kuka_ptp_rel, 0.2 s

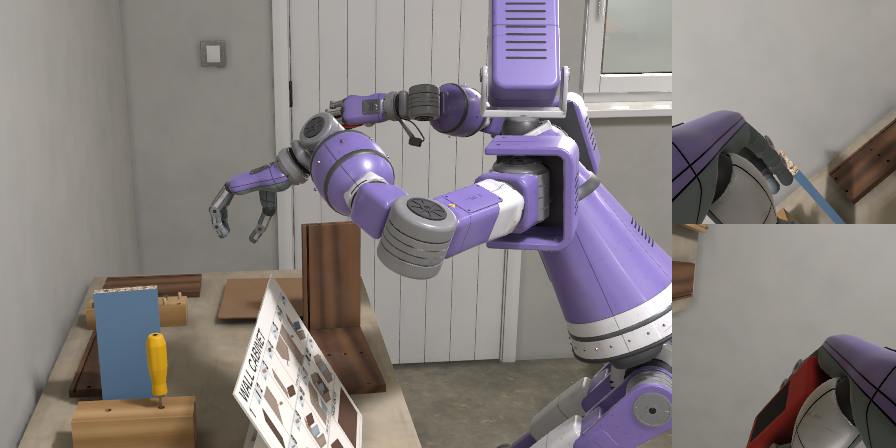R joints 99 75 -54 134 25 -71 -1, 548 -322 391, 66 -66 -34, 74 66 16, 36, tips 15 21 124, 22 70 125, 4 73 126, -13 63 121. L joints 116 77 -67 125 55 -82 62, 520 320 323, 25 6 -97, -93 -25 -26, 34, tips 15 -22 124, 21 -71 125, 4 -71 125, -13 -71 121. Torso joints 392. Base. Camera -113 1673 791, 31 -90 -29, -95 -32 -1

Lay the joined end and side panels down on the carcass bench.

R: PTP_REL {A1 0.07, A2 -0.19, A3 -0.02, A4 0.01, A5 -0.04, A6 -0.20, A7 -0.06}
R: GRIP(20.4)
R: SET_index({index_x 0.3, index_y 1.5, index_z 1.3})
R: SET_ring({ring_x 0.6, ring_y -4.3, ring_z -1.4})
L: PTP_REL {A1 -0.05, A2 0.11, A3 -0.01, A4 -0.08, A5 0.03, A6 0.17, A7 -0.08}
L: GRIP(34.5)
SET_base({forward -10.9, left -5.7, turn_left -3.10})
